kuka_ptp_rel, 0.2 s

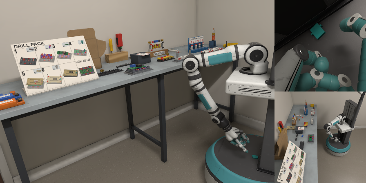R joints -15 92 119 36 14 -26, 57 37 320, -69 -3 -73, 72 4 -69, 12, tips 0 8 129, 56 -18 147, -14 -18 86, 8 -9 110, -56 -18 146. Torso joints 456. Base. Camera -60 1357 1183, 54 -77 -34, -83 -55 -8

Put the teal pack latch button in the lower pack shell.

PTP_REL {A1 -3.31, A2 2.37, A3 -0.27, A4 13.31, A5 -1.98, A6 -12.08}
GRIP(26.7)
